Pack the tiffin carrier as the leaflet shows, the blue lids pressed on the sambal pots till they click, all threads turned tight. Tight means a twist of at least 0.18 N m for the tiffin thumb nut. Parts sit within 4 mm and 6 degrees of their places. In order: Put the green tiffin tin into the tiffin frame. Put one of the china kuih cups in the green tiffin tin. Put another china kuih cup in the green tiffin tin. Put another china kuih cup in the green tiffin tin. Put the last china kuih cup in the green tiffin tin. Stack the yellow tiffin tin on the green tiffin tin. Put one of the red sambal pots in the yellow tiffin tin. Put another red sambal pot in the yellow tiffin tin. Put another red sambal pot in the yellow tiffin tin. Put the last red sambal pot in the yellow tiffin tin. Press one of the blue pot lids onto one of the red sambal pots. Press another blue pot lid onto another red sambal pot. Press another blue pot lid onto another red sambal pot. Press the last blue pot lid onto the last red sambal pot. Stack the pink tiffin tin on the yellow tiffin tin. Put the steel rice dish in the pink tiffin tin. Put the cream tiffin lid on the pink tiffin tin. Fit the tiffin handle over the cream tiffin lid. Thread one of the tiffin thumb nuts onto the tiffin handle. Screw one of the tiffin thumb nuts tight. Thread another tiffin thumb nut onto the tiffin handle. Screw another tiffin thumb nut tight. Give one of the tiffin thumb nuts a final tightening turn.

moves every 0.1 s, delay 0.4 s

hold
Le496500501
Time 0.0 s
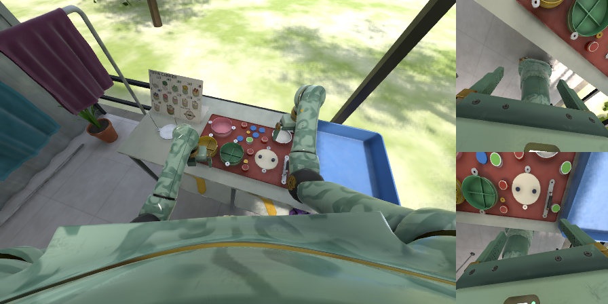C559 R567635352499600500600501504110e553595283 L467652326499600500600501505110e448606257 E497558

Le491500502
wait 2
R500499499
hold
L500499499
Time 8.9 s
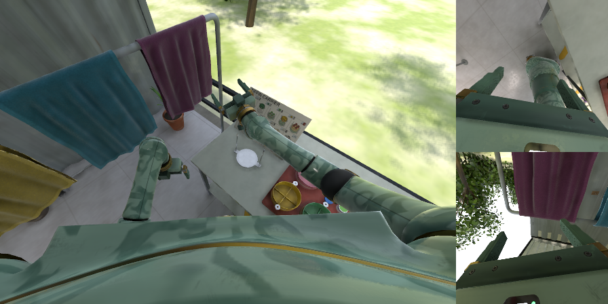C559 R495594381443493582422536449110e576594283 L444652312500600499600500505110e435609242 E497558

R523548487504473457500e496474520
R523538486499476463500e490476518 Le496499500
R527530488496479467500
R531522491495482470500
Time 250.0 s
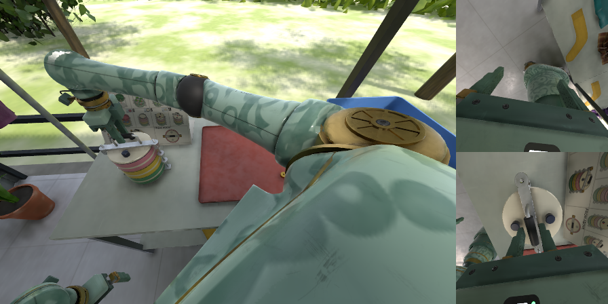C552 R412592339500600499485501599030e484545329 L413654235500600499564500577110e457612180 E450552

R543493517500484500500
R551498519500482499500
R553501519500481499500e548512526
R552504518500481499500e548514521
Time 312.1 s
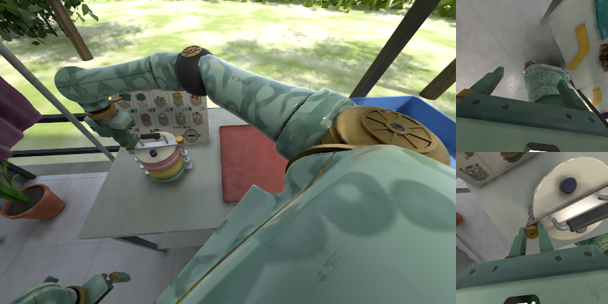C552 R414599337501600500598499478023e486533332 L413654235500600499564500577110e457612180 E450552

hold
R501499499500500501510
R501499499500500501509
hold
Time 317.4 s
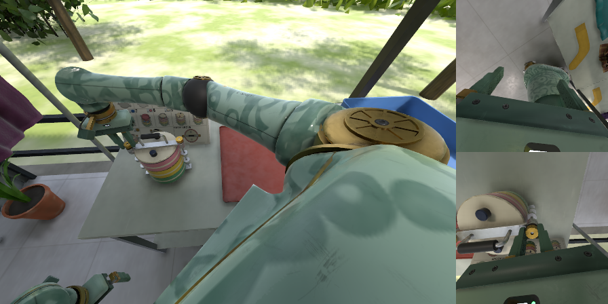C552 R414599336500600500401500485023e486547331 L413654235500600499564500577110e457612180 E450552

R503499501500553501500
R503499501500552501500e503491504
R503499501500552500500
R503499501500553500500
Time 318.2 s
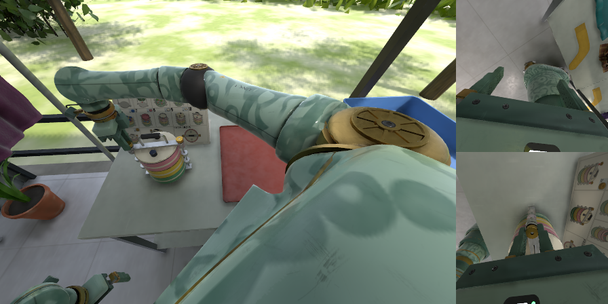C552 R414599336500600500484500599023e486541332 L413654235500600499564500577110e457612180 E450552

R503499500500553501500
R503499499500553500500e499489500
R503499499499553500500
R503499499499553500500
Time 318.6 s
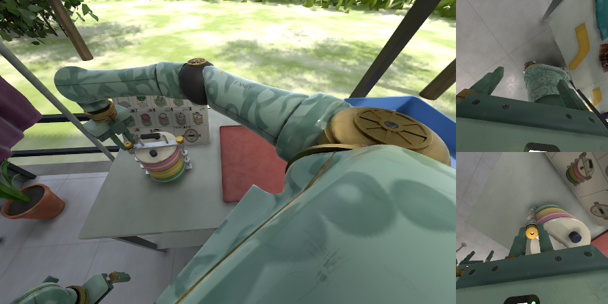C552 R414599336500600500559500581023e486539332 L413654235500600499564500577110e457612180 E450552

R503499499499553500500
R502499499499553501500
R502499499500553501500
R502499499500539501500
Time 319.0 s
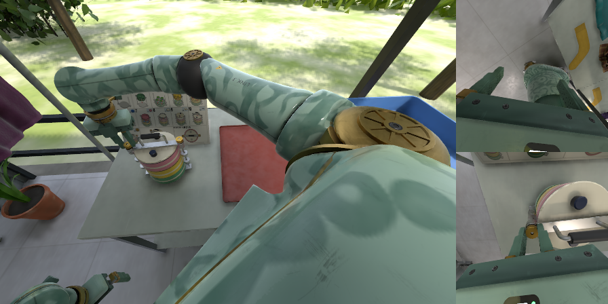C552 R414599337500600500599500515023e486535332 L413654235500600499564500577110e457612180 E450552

R502499499500518501500
hold
R501499499500500500500
R501499499500500500500
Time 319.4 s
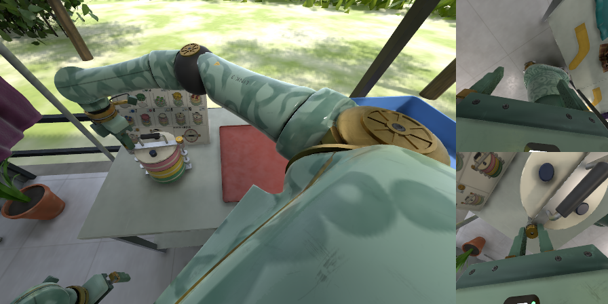C552 R414599336501600500582499442023e486532332 L413654235500600499564500577110e457612180 E450552

hold
R501499499500499500510
R501499499500499500509
hold
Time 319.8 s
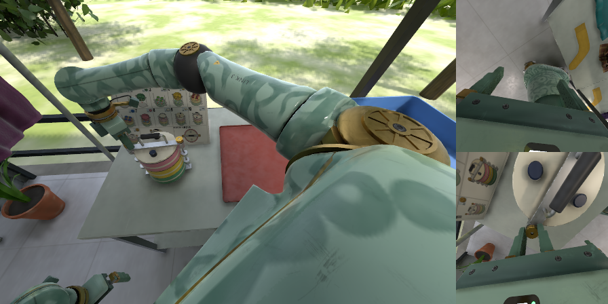C552 R414599336500600500576499435023e486532332 L413654235500600499564500577110e457612180 E450552

R501499500500486500500
R501499500500465500500e502502502
R500500500500452500500
R500499500500448500500
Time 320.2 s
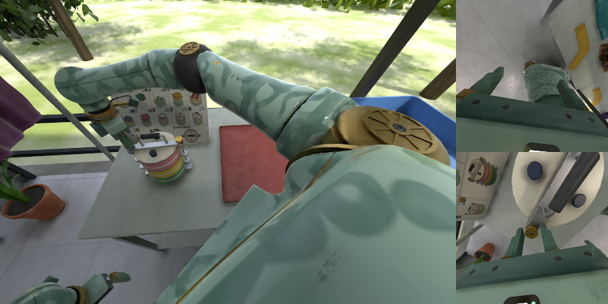C552 R414599336501600500577499436032e485532332 L413654235500600499564500577110e457612180 E450552

R500499499500447500500
R500500499501448500500
R500500500501447500500
R501500500500447499500
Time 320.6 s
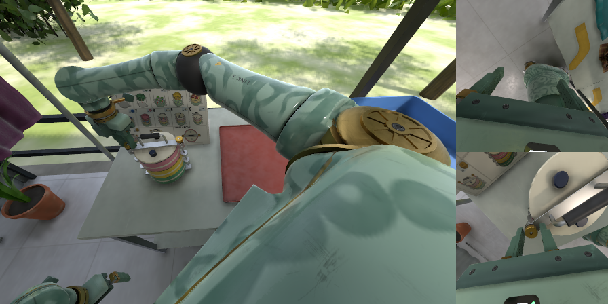C552 R414599336500600500599500483032e486533332 L413653235500600499564500577110e457612180 E450552

R501499500500448499500
R500500499500447500500e500504500
R500499500501447500500
R501499500501448500500
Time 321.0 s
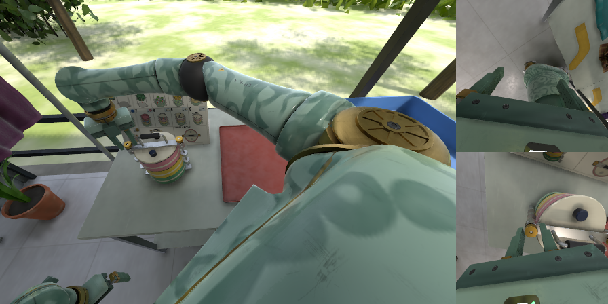C552 R414599336500600500582500558032e487537333 L413653235500600499564500577110e457612180 E450552

R501500500500447500500
R500500500500447499500
R500500500501448499500
R500500499501447500500
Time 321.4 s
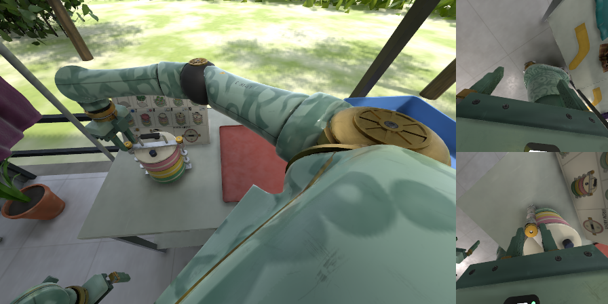C552 R414599336500600500517500599032e487539333 L413653235500600499564500577110e457612180 E450552

R500499499500448500500
R501499500500448500500
R500500500501448500500
R500500500501447500500
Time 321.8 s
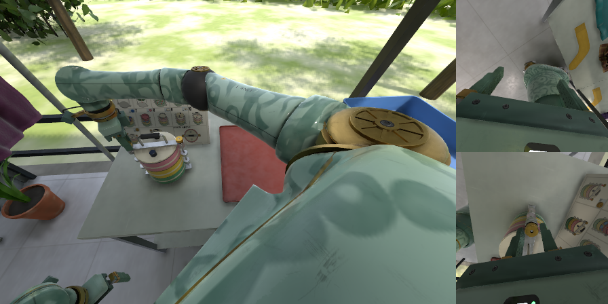C552 R414599336500600500442501582032e487543332 L413653235500600499564500577110e457612180 E450552

R500500499500447499500
R500499499500447499500e499501498
R501500500501447500500
R501499501500447500500
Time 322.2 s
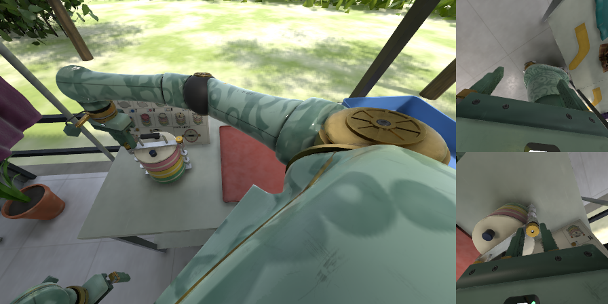C552 R414599336500600500401500517032e487546332 L413653235500600499564500577110e457612180 E450552

R501500500500447500500
R500499499500447500500
R500499500501447500500
R500500500501448500500
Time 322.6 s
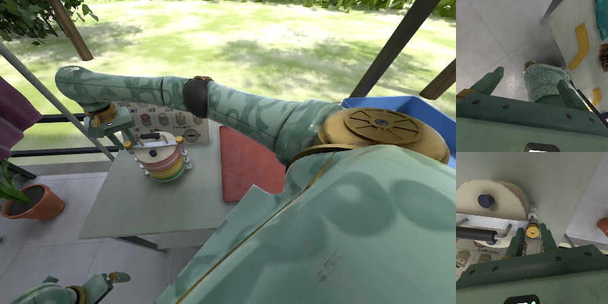C552 R414599336500600500418500442032e486547331 L413653235500600499564500577110e457612180 E450552

R500500499500462500500
R500499499500482500500
hold
R501500500500500500481
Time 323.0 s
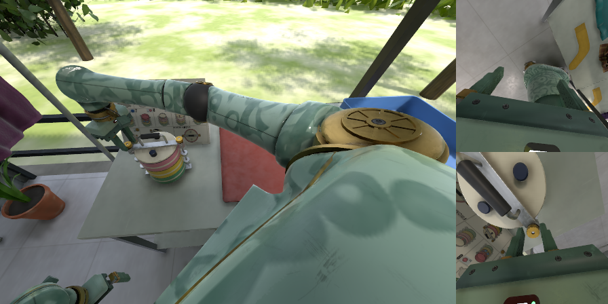C552 R414599336500600500484500401032e486550330 L413653235500600499564500577110e457612180 E450552

hold
hold
hold
hold
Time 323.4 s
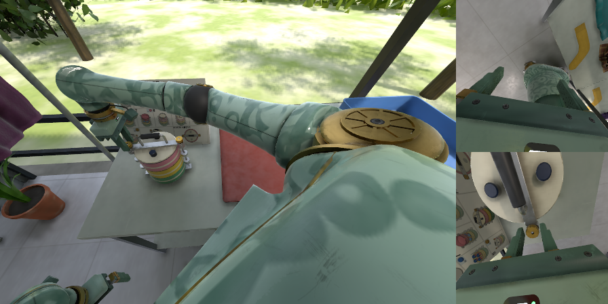C552 R414599336500600500509500400030e486551330 L413653235500600499564500577110e457612180 E450552

R500500500500514500500
R500500500500535500500
R501500500500548500500
R501500501500552500500
R501500501500553500500e500492502
R501500501500554501500
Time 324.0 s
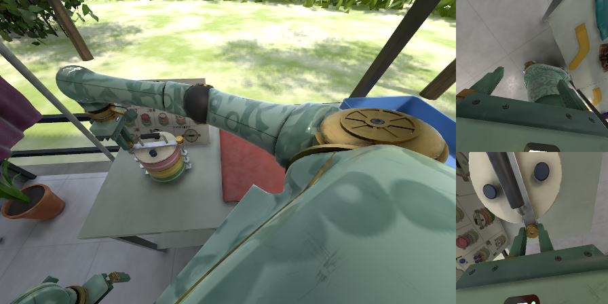C552 R414599336500600500501500400023e486551330 L413653235500600499564500577110e457612180 E450552

R501500502500553501500
R501500502499553501500
R501500502500554501500
R502500502500553501500
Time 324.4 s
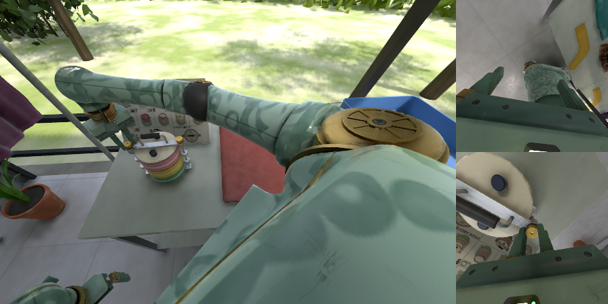C552 R414599336501600500433500425023e486549331 L413653235500600499564500577110e457612180 E450552

R502500502500553501500
R502500502500553500500
R503500502500553500500e501491503
R503500502500553501500
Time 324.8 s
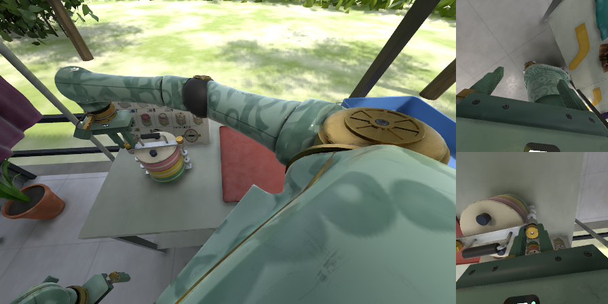C552 R414599336500600500400500495023e486546331 L413654235500600499564500577110e457612180 E450552

R503500502500553501500
R503500501500553500500
R504500501500552500500
R504500501500553500500
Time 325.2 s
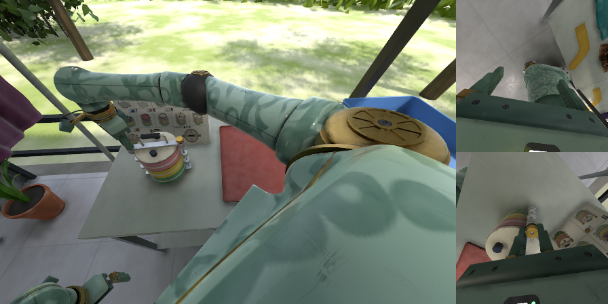C552 R414599336500600500426501567023e486544332 L413654235500600499564500577110e457612180 E450552

R504500500499553500500
R504500500499552500500
R504500500499552500500e500490501
R504500500499554500500
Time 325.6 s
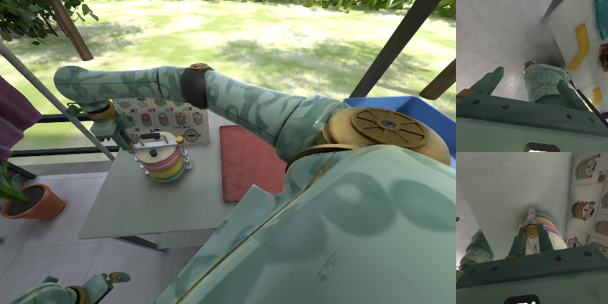C552 R414599336500600500494500600023e487541332 L413653235500600499564500577110e458612180 E450552

R503499499499553500500
R503499499499553500500
R503499499499553500500
R503499499499552500500
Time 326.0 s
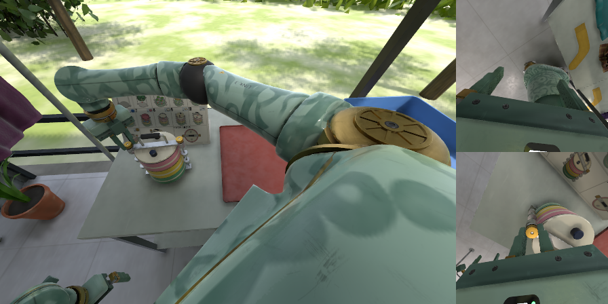C552 R414599336500600500567500574023e487538333 L413654235500600499564500577110e457612180 E450552

R502499499499553501500
R502499499499553501500e500489500
R502499499500539501500
R502499499500518500500
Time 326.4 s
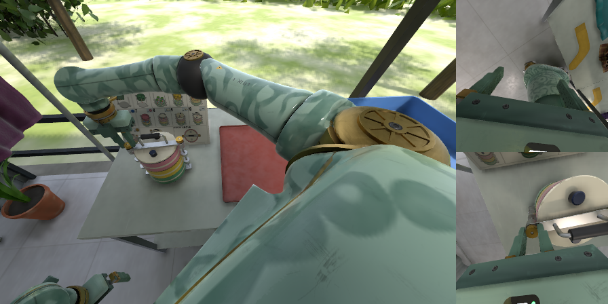C552 R414599337500600500600500506023e486535332 L413654235500600499564500577110e457612180 E450552

hold
hold
R501499499500500500500
hold
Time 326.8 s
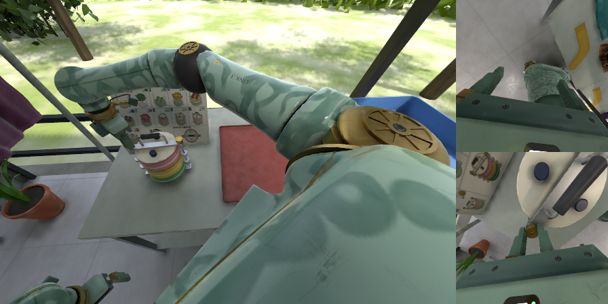C552 R414599337500600500579500439023e486531332 L413654235500600499564500577110e457612180 E450552

hold
hold
R501499500500500500500
hold
